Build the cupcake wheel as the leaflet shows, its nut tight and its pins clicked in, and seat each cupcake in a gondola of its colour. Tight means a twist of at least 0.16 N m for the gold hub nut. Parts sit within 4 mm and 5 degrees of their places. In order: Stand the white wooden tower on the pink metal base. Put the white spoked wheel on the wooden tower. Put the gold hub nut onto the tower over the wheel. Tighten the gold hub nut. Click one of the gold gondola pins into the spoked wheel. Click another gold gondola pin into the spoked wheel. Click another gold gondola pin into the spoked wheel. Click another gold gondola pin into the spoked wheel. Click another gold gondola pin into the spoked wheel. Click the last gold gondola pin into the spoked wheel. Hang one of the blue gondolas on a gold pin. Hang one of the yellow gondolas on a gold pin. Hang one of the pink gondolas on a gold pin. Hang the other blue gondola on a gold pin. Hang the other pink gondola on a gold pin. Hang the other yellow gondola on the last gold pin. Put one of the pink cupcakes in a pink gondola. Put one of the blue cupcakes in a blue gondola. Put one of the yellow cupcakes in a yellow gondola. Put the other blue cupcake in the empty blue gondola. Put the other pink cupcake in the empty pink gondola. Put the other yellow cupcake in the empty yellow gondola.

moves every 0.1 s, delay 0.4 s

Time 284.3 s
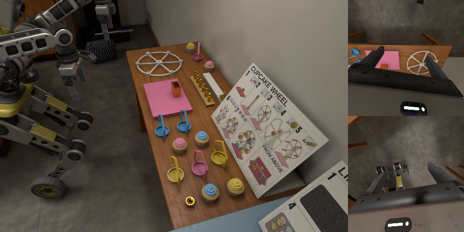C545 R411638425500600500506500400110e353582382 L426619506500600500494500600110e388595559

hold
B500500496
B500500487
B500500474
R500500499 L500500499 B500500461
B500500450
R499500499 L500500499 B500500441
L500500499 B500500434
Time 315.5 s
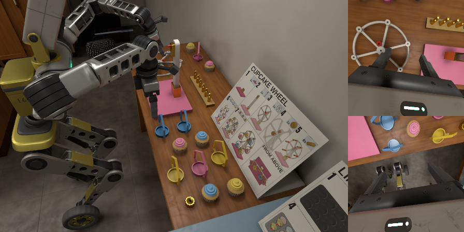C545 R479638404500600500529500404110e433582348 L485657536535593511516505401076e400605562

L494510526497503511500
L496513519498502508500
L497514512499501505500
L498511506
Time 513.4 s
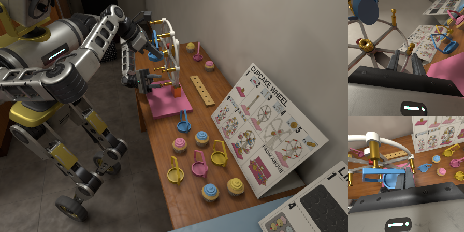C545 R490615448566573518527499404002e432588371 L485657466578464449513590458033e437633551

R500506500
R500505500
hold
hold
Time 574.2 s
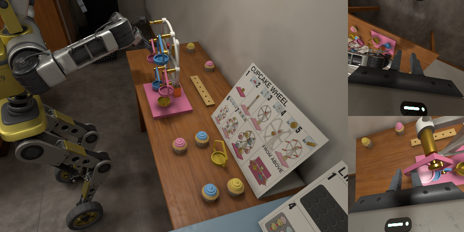C545 R473645517566572519527500404024e454588439 L399602525530594484468526591024e324578565

R496495479503505504500
R500498469505509506500
R503500459507511507500
R504502454508513509500
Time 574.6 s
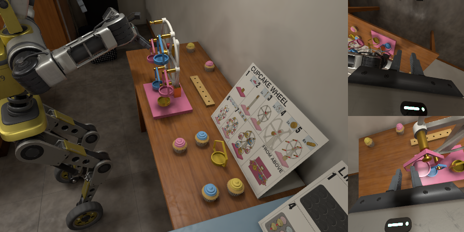C545 R468639514565573518526501403027e455585437 L399602525530594484468526591024e324579565

R504503452508514510500
R504504452508514510500
R505504453508514509500
R505504453508514509500
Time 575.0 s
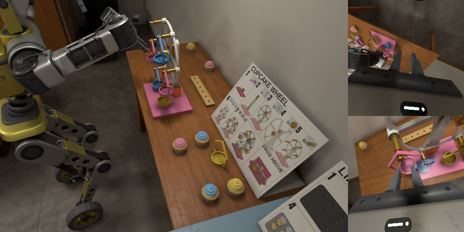C545 R468638500561577517513511401027e461584421 L399602525530594484468526591024e324579565

R505504453507514510500
R506504455508514510500
R507504456508514509500
R507504457508514509500
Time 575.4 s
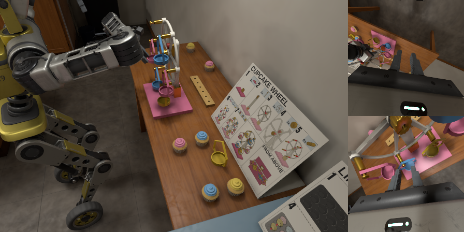C545 R470640479553584515489524404027e465587399 L399602525530594484468526591024e324579565

R508504459509514509500
R509504461509514508500
R510504463509515507500
R512504465509515507500
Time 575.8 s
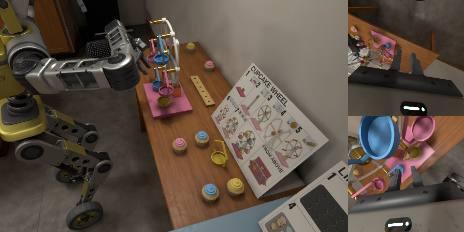C545 R473641458543589516465533412027e462592376 L399602525530594484468526591024e324579565

R513505467509514507500
R514504469509515506500
R514504471509515505500
R515504473509515505500
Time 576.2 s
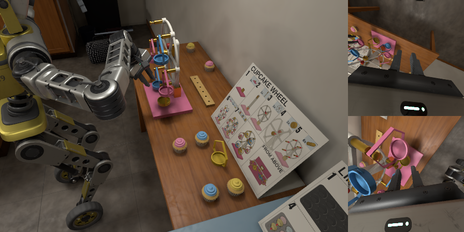C545 R478643439536591521440539430027e453598356 L399602525530594484468526591024e324579565

R517504475510515504500
R516504479509514503500
R510502487505509502500
R503501496502503501500
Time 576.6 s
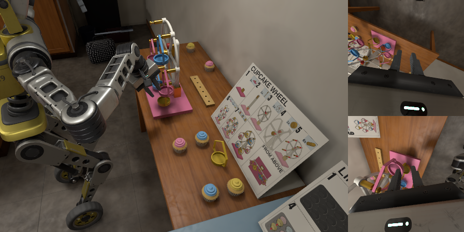C545 R483645428533591525425542449027e442602344 L399602525530594484468526591024e324579565

hold
R500500500
R502500499500501500500
R508501493504506501500
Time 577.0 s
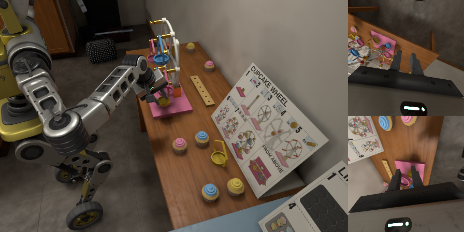C545 R489646420534589530416543467027e437603340 L399602525530594484468526591024e324579565

R515503486508512503500
R519504483510515503500
R520504485510516502500
R520504487509516502500
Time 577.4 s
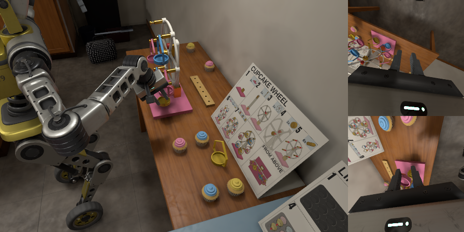C545 R490646420534589530415543469027e436603339 L399602525530594484468526591024e324578565

R521505487509516502500
R521505487510516502500
R521504487510516502500
R521504486509516502500
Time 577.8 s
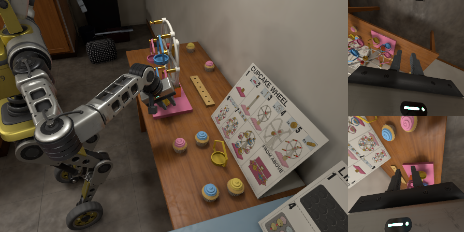C545 R498648413538586535409542496027e433604337 L399602525530594484468526591024e324578565

R521505485508516502500
R520507483508516502500
R520507483509517502500
R521507481509517502500
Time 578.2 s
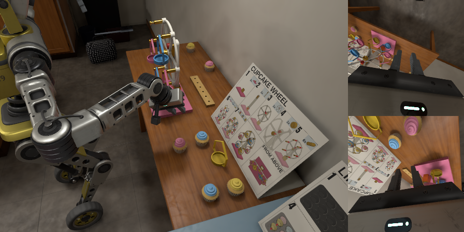C545 R508650407544582537410537524027e432604336 L399602525530594484468526591024e324579565

R521508480508516503500
R520509479507516503500
R520510477507517503500
R519512474506517504500
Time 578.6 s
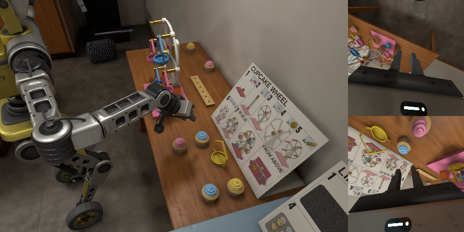C545 R517653400550579536419529551027e432604336 L399602525530594484468526591024e324579565

R518513473506517505500
R517515472506517505500
R517516472505516505500
R517516474504515504500
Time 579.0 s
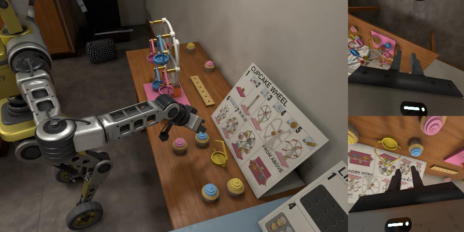C545 R526657390555578531434517573027e434605337 L399602525530594484468526591024e324579565

R516517478503513504500
R515516483503510503500e513499510 Le501500500
R513515489502507502500
R510510494501504501500
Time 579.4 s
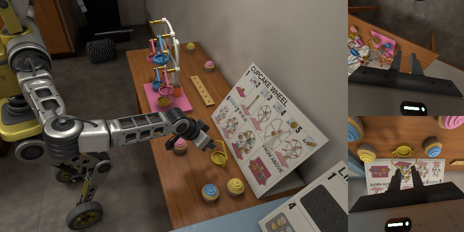C545 R534664377555580524453506588027e438605340 L399602525530594484468526591024e324579565

R504508498500502501500
R502503500
hold
R501501500
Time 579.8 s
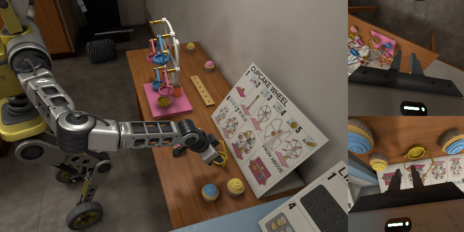C545 R540672371554581520466500594027e443606345 L399602525530594484468526591024e324579565

hold
hold
hold
R504505502
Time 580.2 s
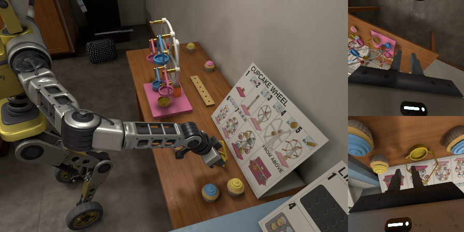C545 R541672371554582519467500594027e444606345 L399602525530594484468526591024e324579565

R508512503500501500500
R512518505
R513520505
R512518505
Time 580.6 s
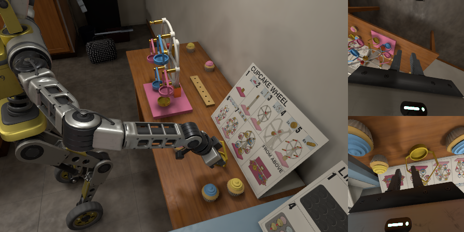C545 R542673371555581519467500594027e444606346 L399602525530594484468526591024e324579565

R510514503
R507510502
R504506501
hold
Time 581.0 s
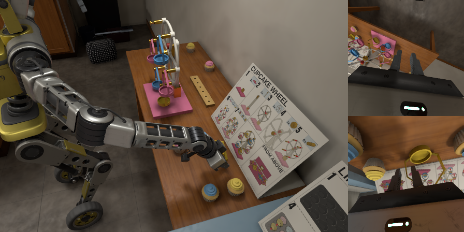C545 R547682373555582519467500594027e451610353 L399602525530594484468526591024e324579565

R500501500
R500501500500500500473
hold
hold
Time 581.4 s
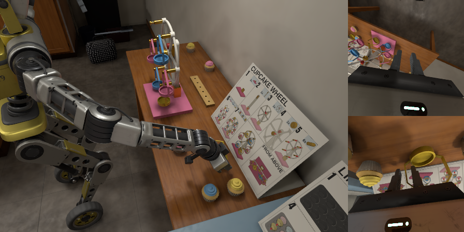C545 R549684374555582519467500594027e453612356 L399602525530594484468526591024e324579565

hold
hold
hold
hold
hold
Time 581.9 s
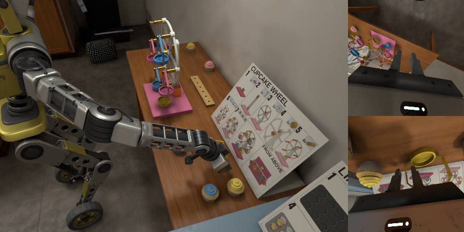C545 R549685374555582519467500594027e453612356 L399602525530594484468526591024e324579565

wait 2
R500491500
R500483500
R500479499
R500479501501500500500
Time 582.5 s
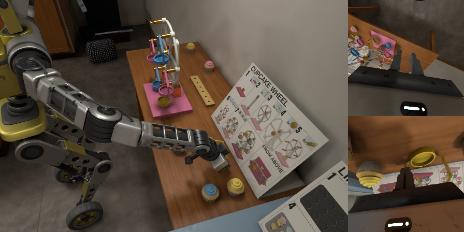C545 R549685374555582519467500594002e453612356 L399602525530594484468526591024e324579565

R497479506502500501500
R493478512503500504500
R489473522505499507500
R485469529507499509500
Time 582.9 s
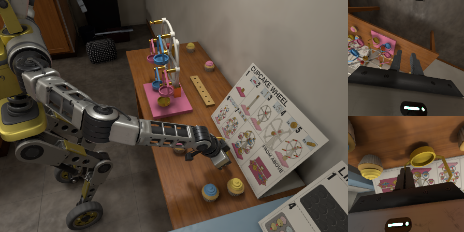C545 R549676374555581519467500594002e451609354 L399602525530594484468526591024e324579565

R483466534508499511500
R481465537508499511500
R478465537507498511500
R474465534506498510500e501488501
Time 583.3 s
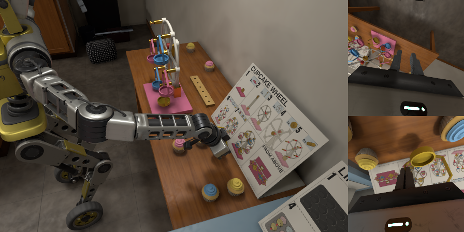C545 R545666381548584524467492594002e450605352 L399602525530594484468526591024e324579565

R470466531504497509500e498489498
R467466528502496508500e498490498
R465467524500495507500
R462469521498495506500
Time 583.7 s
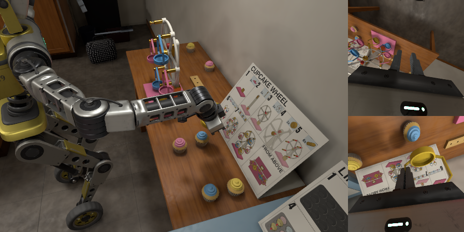C545 R536651396534588534468477592002e450600352 L399602525530594484468526591024e324579565

R460470518496495504500
R459471516495494503500
R458472516494494502500
R457474518493495501500
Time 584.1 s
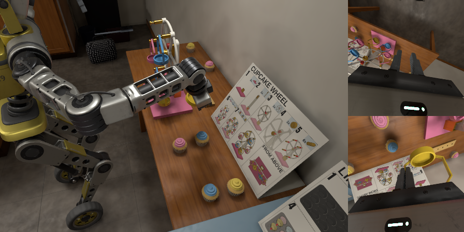C545 R521636408522590537465472589002e448596350 L399602525530594484468526591024e324579565

R458477522494496500500
R461479527495497498500
R464482532496498496500e507484512
R466486537496500495500e509479517
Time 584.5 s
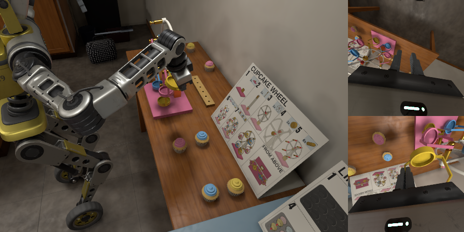C545 R503623415517594531459478589002e446594349 L399602525530594484468526591024e324579565

R470491541498503493500
R474494544499504492500
R479497547500505491500
R482500548501506489500
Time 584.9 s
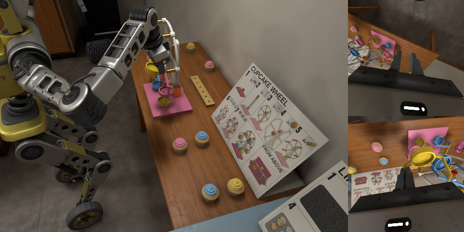C545 R484614430522595523456489589002e449587354 L399602525530594484468526591024e324579565

R485502549501507489500
R488502548501507490500e509476550
R492502544501506491500
R497501538502505491500
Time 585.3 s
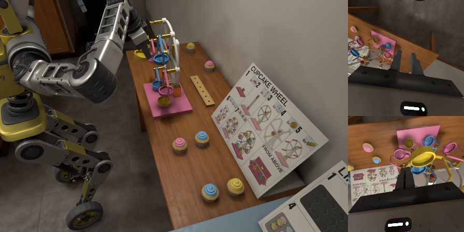C545 R474612450538591520462496592002e455578369 L399602525530594484468526591024e324579565

R503502530501504493500
R508502522501503496500
R509501512501501498500
R507501505
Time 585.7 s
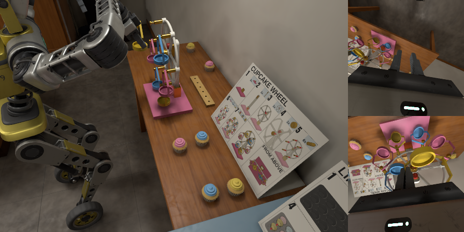C545 R470613470552584516471500596002e458569390 L399602525530594484468526591024e324578565

hold
R502500501
R501500500
hold
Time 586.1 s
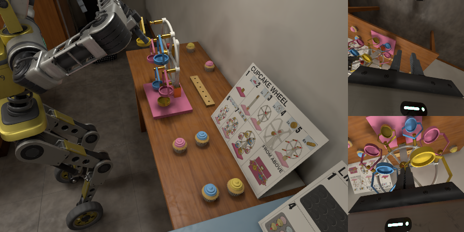C545 R474614476556581516473500596002e459569397 L399602525530594484468526591024e324578565

hold
hold
R508500502
R516501504499500501500
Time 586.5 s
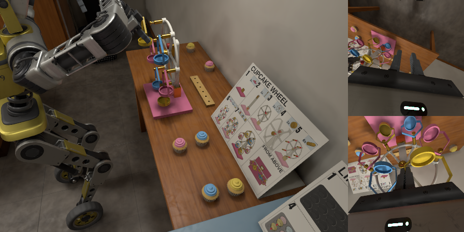C545 R474614476556581516473500596002e459569397 L399602525530594484468526591024e324579565

R520502505
R519502506
R512505504
R504508501
R501508500
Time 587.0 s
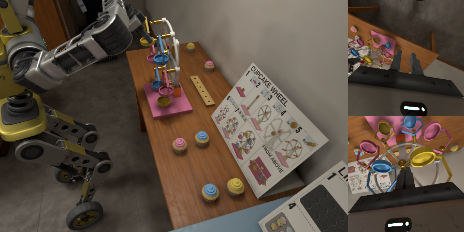C545 R479614478555582515473501596002e460571398 L399602525530594484468526591024e324579565

R500507500
hold
hold
hold
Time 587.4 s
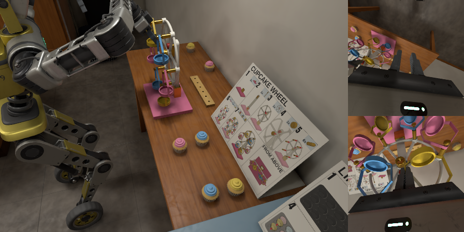C545 R483617479555582515473501596002e460572399 L399602525530594484468526591024e324579565

R500500500500500500522
hold
hold
hold
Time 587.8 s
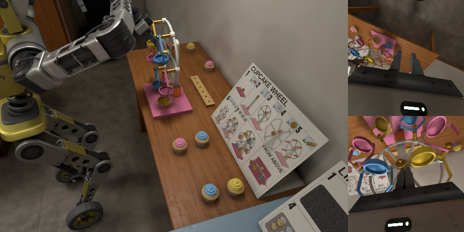C545 R483618479555582515473501596002e461573399 L399602525530594484468526591024e324579565

R499498499
R496494499
R493489498e495491499
R489485497
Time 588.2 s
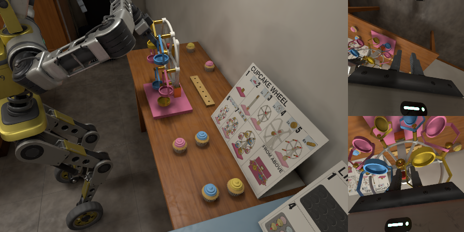C545 R483618479555582515473501596024e461573399 L399602525530594484468526591024e324579565

R488483495500501500500
R490485492500502501500
R493490484500505502540
R495494473501510502540
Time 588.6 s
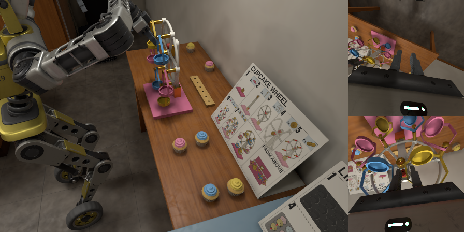C545 R480614478555582515473501596024e459570398 L399602525530594484468526591024e324579565

R497499462502514503540
R499503455503516504519
R502508452503516503500
R505515451502516502500
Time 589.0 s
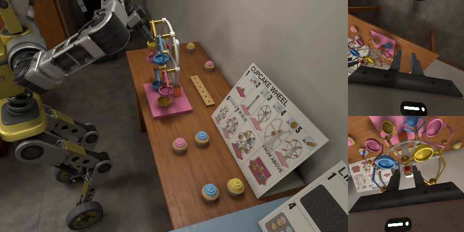C545 R476609471555583511481499598063e458568393 L399602525530594484468526591024e324579565

R508520451501515501500e494515462
R510524453501513501500
R512526455502512499500
R513528457501511498500
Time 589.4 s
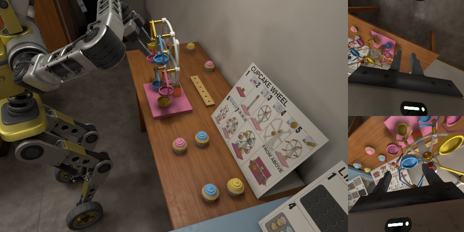C545 R478614447553585501508494599082e456572377 L399602525530594484468526591024e324579565

R514530458500510498500
R514532460500510498500
R514535462500510497500
R513537465498511495500
